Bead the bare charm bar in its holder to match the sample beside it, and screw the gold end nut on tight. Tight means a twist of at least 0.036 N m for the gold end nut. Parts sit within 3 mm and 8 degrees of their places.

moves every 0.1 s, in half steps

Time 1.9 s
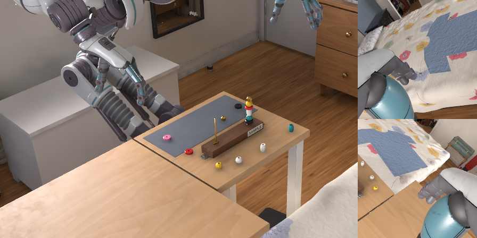C531 R449694606500600500588500453119t521486652i530630654m506630655e354615700 L583699720500600500412500547119t522514652i530370654m506370654e589674840

hold
Ri499500500m500498500
Ri497500500m500476498
Ri494500500m501446482
Ri493500499m502434454
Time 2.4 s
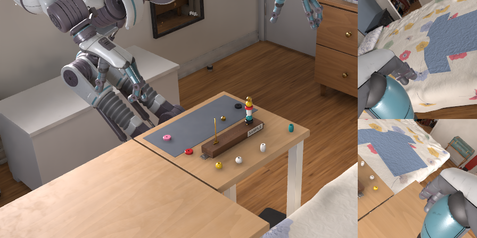C531 R449694606500600500588500453102t521486652i525629653m506588644e354615700 L583699720500600500412500547119t522514652i530370654m506370654e589674840

Rm502452449
Rm502480464
Rm501495485
Rm500498492
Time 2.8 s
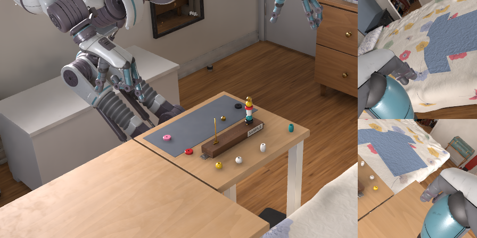C531 R449694606500600500588500453083t521486652i522625654m508555598e354615700 L583699720500600500412500547119t522514652i530370654m506370654e589674840

Ri499499500m500499494
Rt500503501i499496500m500500496
R500498500t500507501i500493500
Rt500510501i500493499
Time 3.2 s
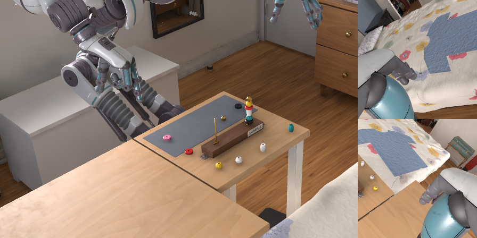C531 R449694606500600500588500453074t522491653i521617656m508554593e354615700 L583699720500600500412500547119t522514652i530370654m506370654e589674840

Rt500511501i500493499
Rt500510500i500493499
Rt500510500i500492500
Rt500511500i500490496
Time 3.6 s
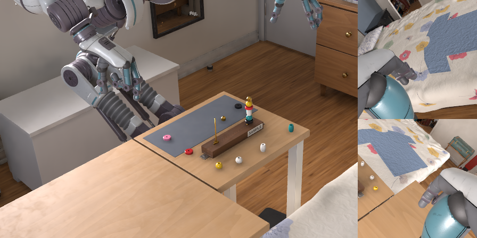C531 R449693606500600500588500453056t522505653i521607654m508554593e354615700 L583699720500600500412500547119t522514652i530370654m506370654e589674840

Rt500509498i501490490
Rt500510492i502490485
R504500500501500498500t502510486i503491485
R511502501500498496500t502510483i502491491
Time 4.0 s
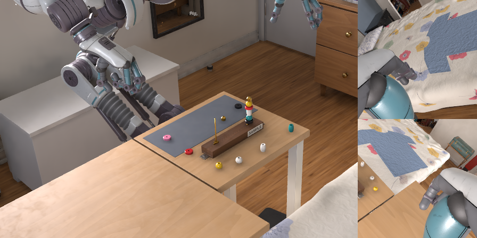C531 R450693606501600500588500453034t523519643i524592637m508554593e354615700 L583699720500600500412500547119t522514652i530370654m506370654e589674840

R521504503500496491500t502507487i501496496e493512492
R531506504499496484500t500506493i500497499e489518490
R540504504499496479500t500504498i500497500e486526487
R550504506499494475500e482534482
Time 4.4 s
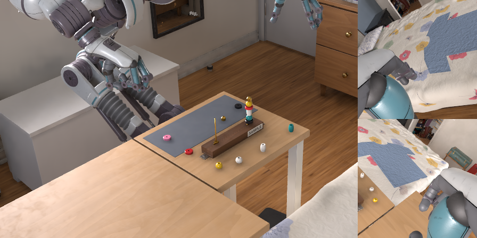C531 R457694606512599500589489456024t524526633i525587635m508554593e352618697 L583699720500600500412500547119t522514652i530370654m506370654e589675840

R560502509499494471500t500502500i500498500e480540477
R566500509498494466500t500503500e477548474
R574494508497496463500t500501499i500498499e477556469
R576490507497498461500i500500499e479562466
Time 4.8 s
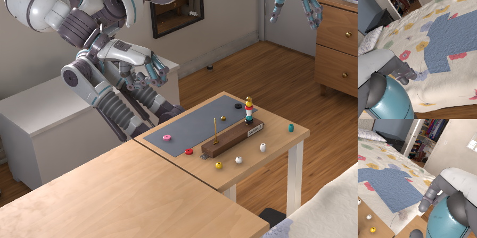C531 R472693608534594499586468459021t524528633i525586635m508554593e348627692 L583699720500600500412500547119t522514652i530370654m506370654e589675840

R581486507497500459500i500499500e480568462
R583484506496502456500t500502500i500498500m500500499e482574458
R584482505497506459500t501505500i501496499m500499496e488580455
R582482504497510461500t500501500i500502500m500500499e494584453
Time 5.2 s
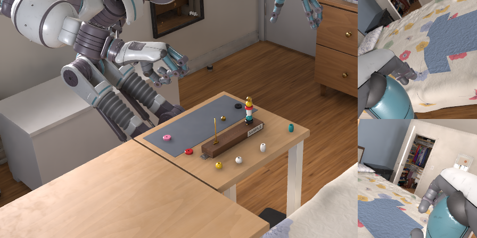C531 R490689609559581496572445458017t524531633i526583634m508554591e346640684 L583699720500600500412500547119t522514652i530370654m506370654e589674840

R581480503497512463500t500500501i500502500m500500501e499588451
R579482502500514467500i499503501e507590448
R576488503502516472500e514592447
R574494507504518478500
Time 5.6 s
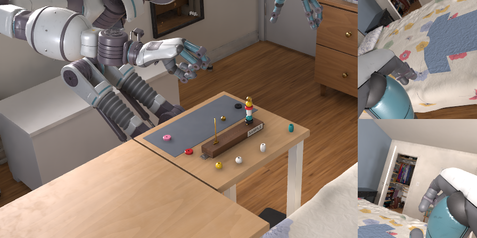C531 R506685609574567490555432451020t524530634i525586635m508554593e347657674 L583699720500600500412500547119t522514652i530370654m506370654e589674840

R574502511506518483500e530592446
R576508521507516490500e537594445
R575518529510514498500e545590446
R575526542511512505500e555578449
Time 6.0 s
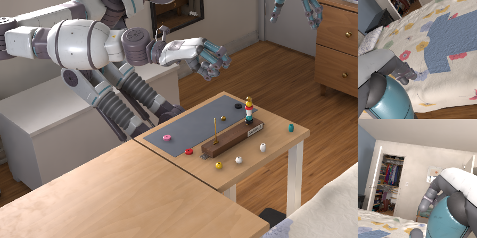C531 R521688614576564486546433442020t524530634i525586635m508554593e354674664 L583699720500600500412500547119t522514652i530370654m506370654e589674840

R573530557512506512500e558572452
R570532571511500519500e566568454
R566536585510494525500
R560540597509490528500
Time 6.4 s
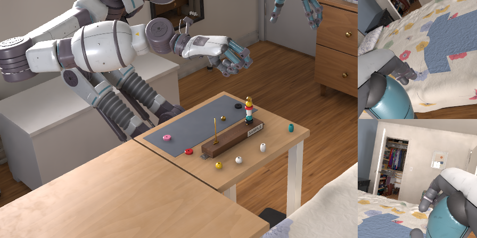C531 R534695629566575492555445437020t524530634i525586635m508554593e368687654 L583699720500600500412500547119t522514652i530370654m506370654e589674840

R553538607507484532500
R545534615504478533500
R535530618503474535500e583532471
R523526619499470535500
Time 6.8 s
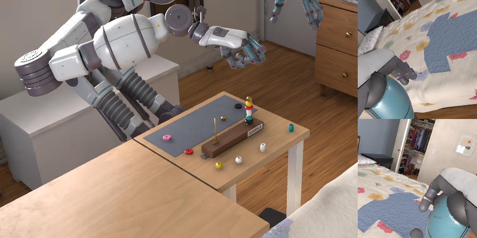C531 R542703653548588503575461446020t524530634i525586635m508554593e383696648 L583699720500600500412500547119t522514652i530370654m506370654e589674840

R515520618496468536500
R506518613494466535500
R499512606493464532500
R490510595493464530500
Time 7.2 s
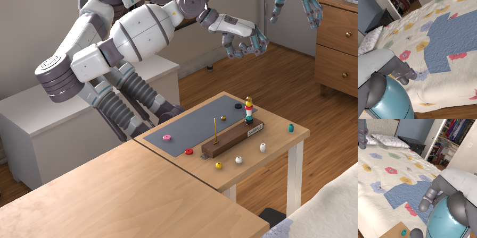C531 R541706675525597506592478468020t524530634i525586635m508554593e399700644 L583699720500600500412500547119t522514652i530370654m506370654e589674840

R486508586492466527500
R484504576492468523500
R482502567492470521500
R481500555493474519500
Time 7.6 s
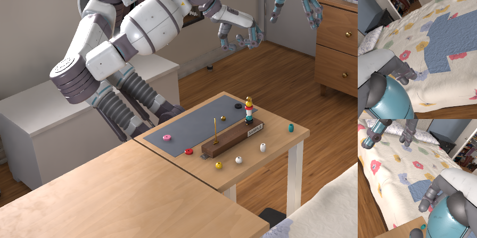C531 R537707690509600504599492490020t524530634i525586635m508554593e411701642 L583699720500600500412500547119t522514652i530370654m506370654e589674840

R483502545492478516500
R486500533494482513500
R491500524496486509500
R493498514499492506500
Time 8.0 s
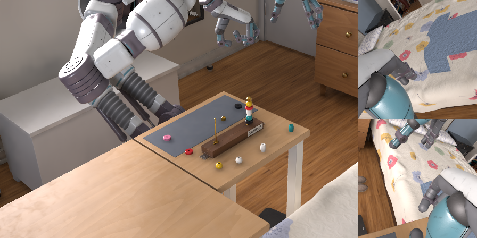C531 R534707697501600500600499502020t524530634i525586635m508554593e417700642 L583699720500600500412500547119t522514652i530370654m506370654e589675840

R497500507501496503500
hold
R501500498500500500500
hold
R500500500
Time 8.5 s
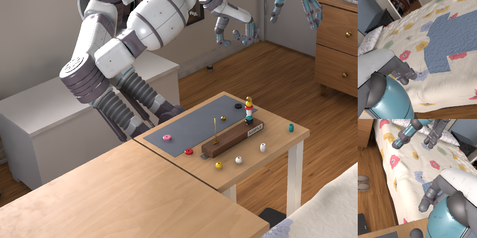C531 R534707697500600500600500503020t524530634i525586635m508554593e418700642 L583699720500600500412500547119t522514652i530370654m506370654e589675840

R500504500
R500520500
R500542500
R500568500
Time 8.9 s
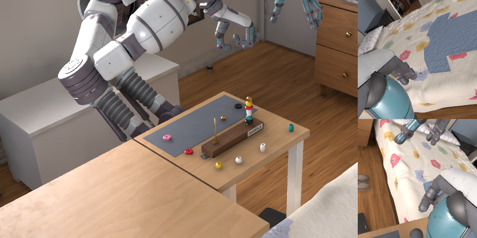C531 R534713697500600500600500503020t524530634i525586635m508554593e417702642 L583699720500600500412500547119t522514652i530370654m506370654e589675840

R500584500
R500594500e467520504
R500596500
R498596499
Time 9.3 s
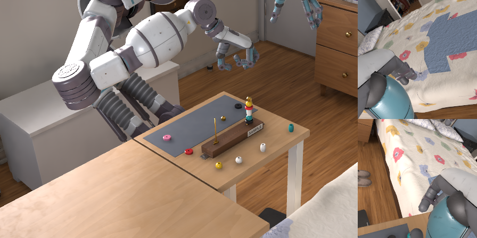C531 R534732697500600500600500503020t524530634i525586635m508554593e411706643 L583699720500600500412500547119t522514652i530370654m506370654e589675840

R498594499
R500590500
R500580500
R501556498
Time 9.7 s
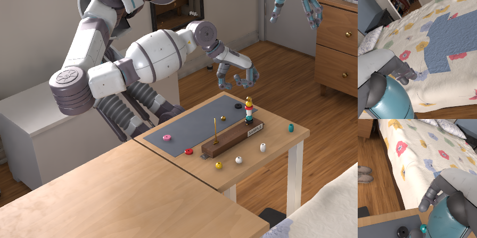C531 R534749697500600500600500503020t524530634i525586635m508554593e407711644 L583699720500600500412500547119t522514652i530370654m506370654e589675840

R500534500
R500516500
hold
hold
R500502500
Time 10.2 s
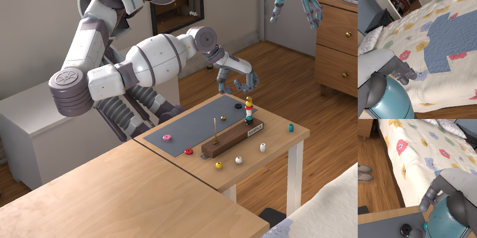C531 R534752697500600500600500503020t524530634i525586635m508554593e406713644 L583699720500600500412500547119t522514652i530370654m506370654e589675840

R500514500
R501530498e493500501
R499544497
R499550497
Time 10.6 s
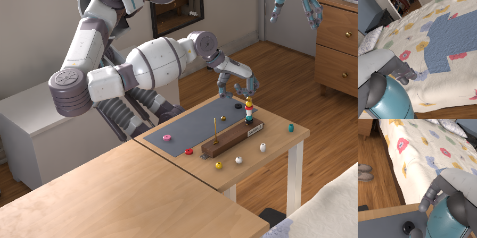C531 R534757697500600500600500503020t524530634i525586635m508554593e405713644 L583699720500600500412500547119t522514652i530370654m506370654e589674840

R498546499
R500534500
R500522500
R500518500
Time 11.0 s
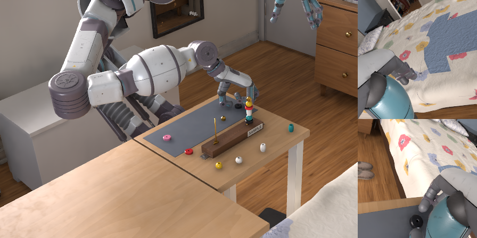C531 R533765697500600500600500503020t524530634i525586635m508554593e404715645 L583699720500600500412500547119t522514652i530370654m506370654e589674840

R500514500
R500514500
hold
hold
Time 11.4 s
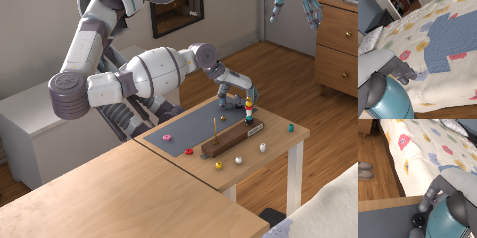C531 R534766697501600500600499503019t524530633i525586634m508554593e404716645 L583699720500600500412500547119t522514652i530370654m506370654e589674840

Ri500500501
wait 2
R500510500t500500499
R500512500t500502500i500499501
Rt500505500i500496501
hold
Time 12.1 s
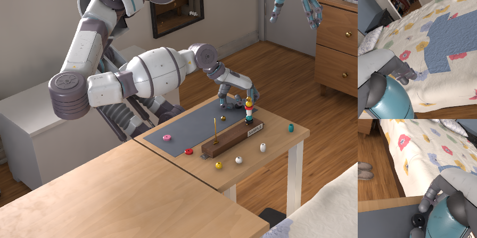C531 R534766697501600500600499503017t524531633i526585634m508554593e404716645 L583699720500600500412500547119t522514652i530370654m506370654e589674840

Ri500496501
Ri500496501
Rt500502500
Ri500497501
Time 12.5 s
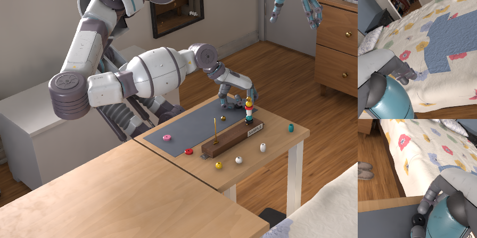C531 R534766697501600500600499503011t524535633i526579634m508554593e404716645 L583699720500600500412500547119t522514652i530370654m506370654e589674840

Rt500503500i500497501
Rt500499500i500501501
Ri500501501m500500498
Rt501500500i500500501m500500497
R497508501m500500496
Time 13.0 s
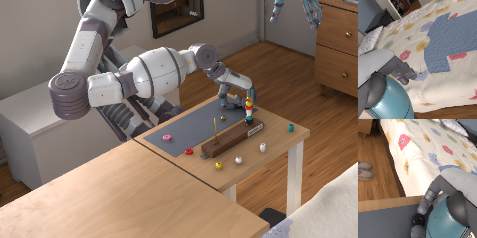C531 R534766697501600500600499503010t524535632i527578634m508554591e404716645 L583699720500600500412500547119t522514652i530370654m506370654e589674840

R497506501
hold
R497504501
R497502501
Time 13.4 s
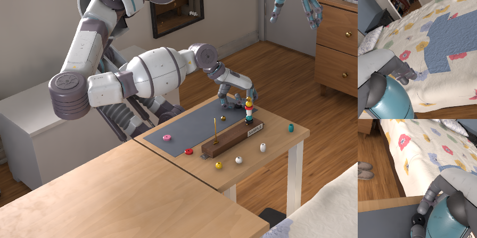C531 R534766697500600500600500503010t525536633i526579634m508554588e404716645 L583699720500600500412500547119t522514652i530370654m506370654e589674840

R498500499t500501500m500500499
R500498500t499501500
R500496500i500499500
R500492500
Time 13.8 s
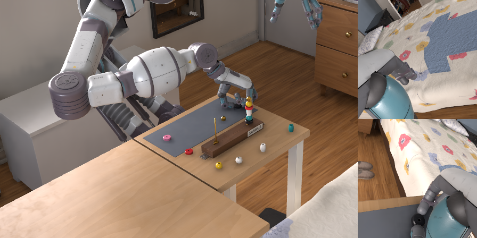C531 R534766697500600500600500503010t524536633i526579635m508554588e404716645 L583699720500600500412500547119t522514652i530370654m506370654e589674840

R500488500i500498500
hold
hold
Rt500502500
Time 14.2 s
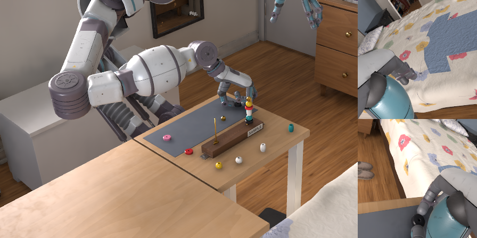C531 R534764697500600500600500503010t524536633i526578635m508554588e404715645 L583699720500600500412500547119t522514652i530370654m506370654e589674840

hold
hold
R500482500
R500462500
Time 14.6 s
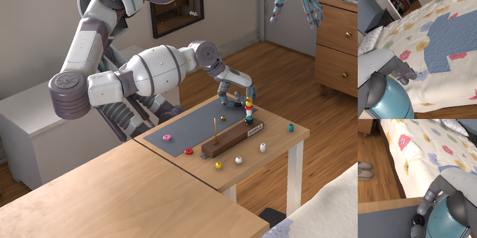C531 R534763697500600500600500503009t524536633i526578635m508554588e404715645 L583699720500600500412500547119t522514652i530370654m506370654e589674840

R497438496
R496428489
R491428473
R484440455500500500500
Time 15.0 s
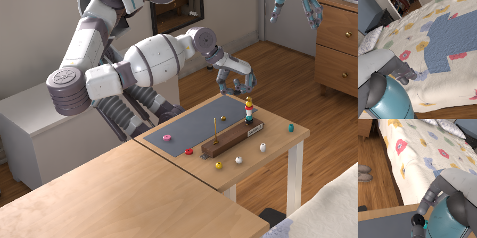C531 R533750695500600500600500503009t524536633i526578635m508554588e403711644 L583699720500600500412500547119t522514652i530370654m506370654e589674840

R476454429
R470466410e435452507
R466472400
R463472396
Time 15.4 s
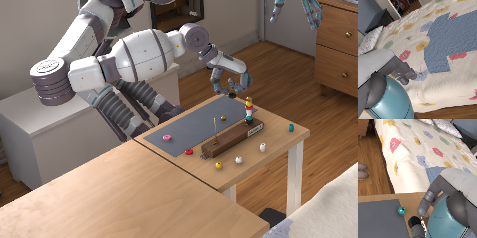C531 R527742678500600500600500503008t524537633i526577635m508554588e392702646 L583699720500600500412500547119t522514652i530370654m506370654e589675840

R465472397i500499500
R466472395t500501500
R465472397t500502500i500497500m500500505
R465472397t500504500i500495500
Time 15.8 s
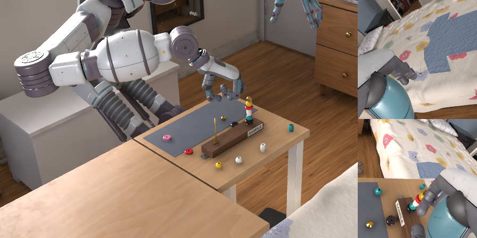C531 R520736657500600500600500503006t524538633i526576635m508554589e381696648 L583699720500600500412500547119t522514652i530370654m506370654e589675840

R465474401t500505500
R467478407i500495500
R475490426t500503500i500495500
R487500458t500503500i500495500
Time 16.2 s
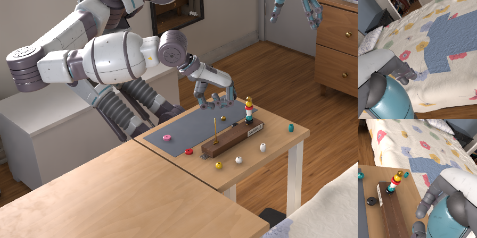C531 R514732639500600500600500503000t524543633i527570635m508554592e376693650 L583699720500600500412500547119t522514652i530370654m506370654e589675840

Rt500504500i500495500
R500500500t500504500i500496500
R500500500500500500500t500501500i499503500
R502502505500496500500t500496500i499508500
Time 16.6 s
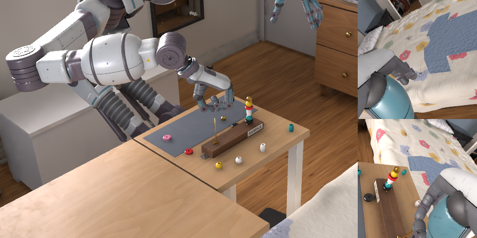C531 R513732637500600500600500503000t524547633i528566636m508554592e376693650 L583699720500600500412500547119t522514652i530370654m506370654e589675840

R506504516498490499500t500492500i499511500
R510508529494480499500t500490500i498511499
R512512539492474498500t500489501i498511499
R514516549492468498500t500491500i499509500
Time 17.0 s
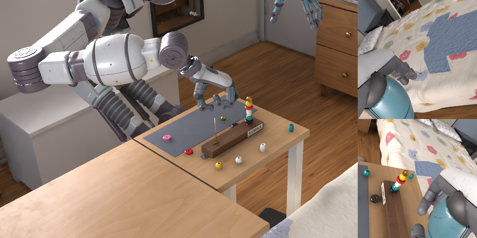C531 R515734642501600497599500515010t524536633i526580635m508554592e378694650 L583699720500600500412500547119t522514652i530370654m506370654e589675840

R516516554492464498500
R518516555493462497500
R518516555491462496500i500501500
R517516557491462496500
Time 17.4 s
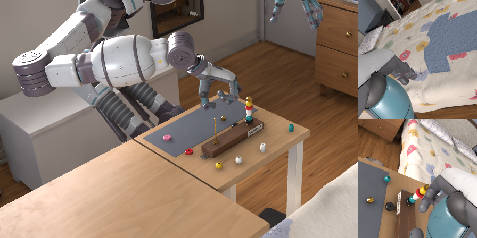C531 R518737653505600491592499540018t524531633i525586635m508554592e381697648 L583699720500600500412500547119t522514652i530370654m506370654e589675840

R517516557493462497500
R516516554494464495500
R514516549494466495500
R512516541495470496500
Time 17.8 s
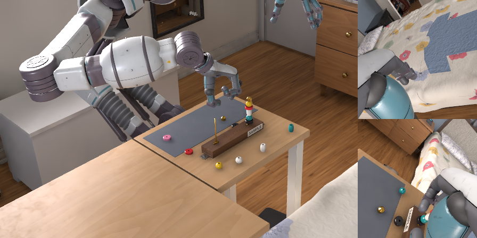C531 R522740663511599488579499562019t524531633i525586635m508554592e386701647 L583699720500600500412500547119t522514652i530370654m506370654e589675840

R511516532497476496500
R515524525497480496500
R518538518497482496500e520514496
R522556506499488497500
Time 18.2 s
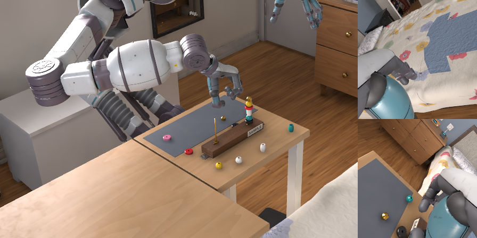C531 R525745669516598487568499573019t524531633i525586635m508554592e390704646 L583699720500600500412500547119t522514652i530370654m506370654e589674840

R522564495501494498500
R521568488500498500500
R518566484
R514556489
